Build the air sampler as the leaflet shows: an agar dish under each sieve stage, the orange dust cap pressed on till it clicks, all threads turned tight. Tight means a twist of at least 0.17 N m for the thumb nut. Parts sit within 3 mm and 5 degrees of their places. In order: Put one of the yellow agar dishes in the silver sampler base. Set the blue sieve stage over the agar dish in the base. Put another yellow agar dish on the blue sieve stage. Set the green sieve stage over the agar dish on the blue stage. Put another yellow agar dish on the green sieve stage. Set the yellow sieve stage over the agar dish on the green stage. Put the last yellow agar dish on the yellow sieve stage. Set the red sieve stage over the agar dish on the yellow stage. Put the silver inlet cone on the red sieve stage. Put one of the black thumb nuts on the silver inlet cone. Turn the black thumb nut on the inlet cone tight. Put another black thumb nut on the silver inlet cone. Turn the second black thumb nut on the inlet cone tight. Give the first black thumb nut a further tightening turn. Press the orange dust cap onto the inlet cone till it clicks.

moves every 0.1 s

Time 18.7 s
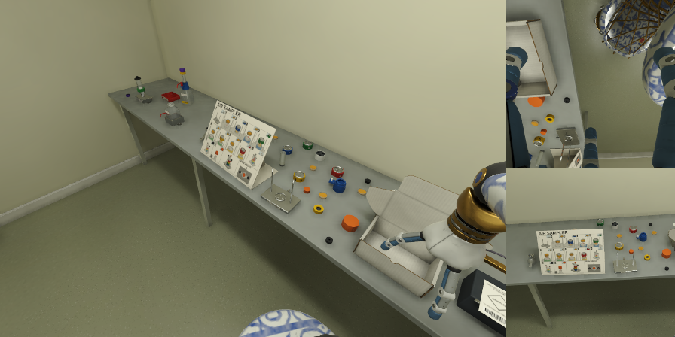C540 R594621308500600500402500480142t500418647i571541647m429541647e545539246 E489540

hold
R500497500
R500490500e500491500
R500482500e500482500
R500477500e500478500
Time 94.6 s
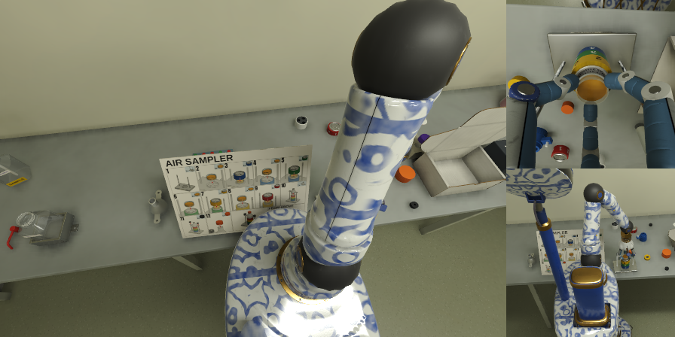C560 R580668323501600500406501533034t500477646i522513646m478513646e540537303 E494560

R500505500
R500504500
R500503500
hold
hold
R500500500500501501500t500506498i492496497m508496497
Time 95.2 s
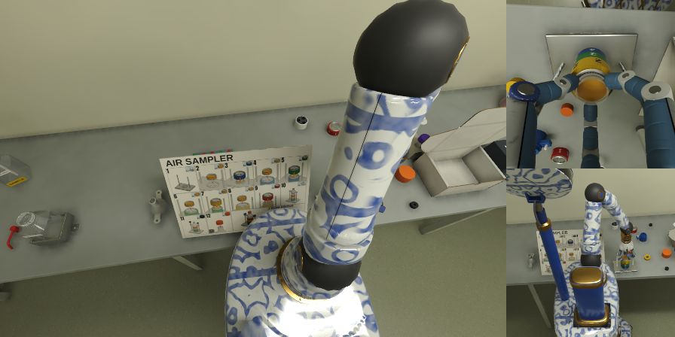C560 R580670323501600500406501533034t500477646i522513646m478513646e541538305 E494560

Rt500502499i497499499m503499499
R500499500t500499500i501500500m499500500
R500497500i501501500m499500500
R500488500t500498500i502501500m498501500
R500476501500499500500t500498500i502501500m498501500e487490479
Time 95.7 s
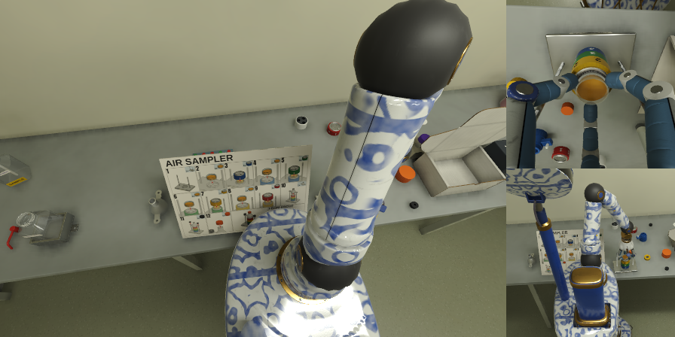C560 R580667323500600500406500534038t500475646i524514646m476514646e541537302 E494560

R500461501t500493500i505503500m495503500e486484462
R500452502t500487500i510506500m491506500e494482446
R501458508t500483500i514508500m486508500e501488457
R503470518t500482500i516509500m484509500e500496484
R505488534i510506500m489506500e489505525
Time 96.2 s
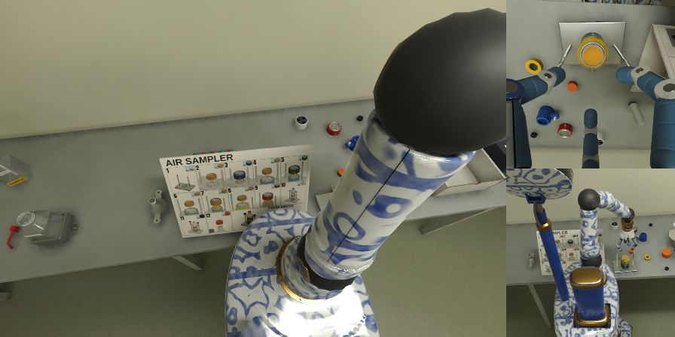C560 R580647327500600500406500533070t500457646i537522646m463522646e538530284 E494560

R506503547e484515554
R506513555500501500500e488523562
R507518558e495528559
R508520559e500530553
R507519559e504532547
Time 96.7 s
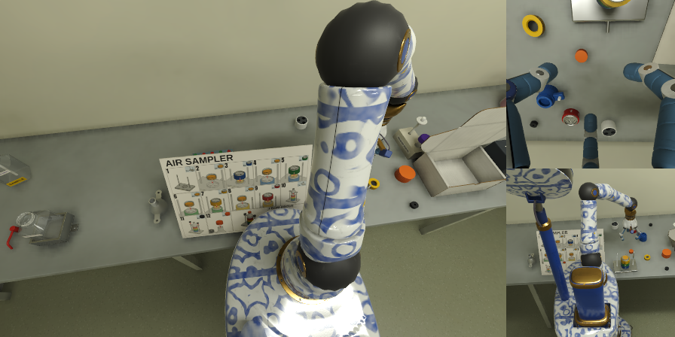C560 R584653356500600499406500534083t500451646i542525646m457525646e533543314 E494560

R507519559e506534542
R507519559e508536539
R508519559502501500500e510538536
R508520559
R508520558
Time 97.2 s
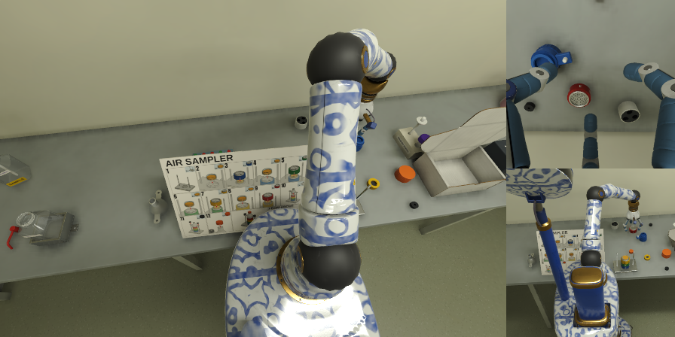C560 R588663388500600499406500535083t500451646i542525646m457525646e538564336 E494560

R507520557
R506523549
R505527539
R503526522502501500500
R502522508
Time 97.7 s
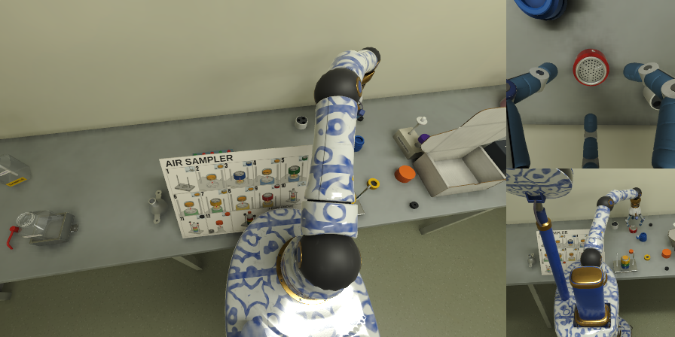C560 R591676410500600499406500535083t500451646i543525646m457525646e548588346 E494560

R501513502
hold
hold
hold
R499508498t500505500i496497500m504497500e496504502
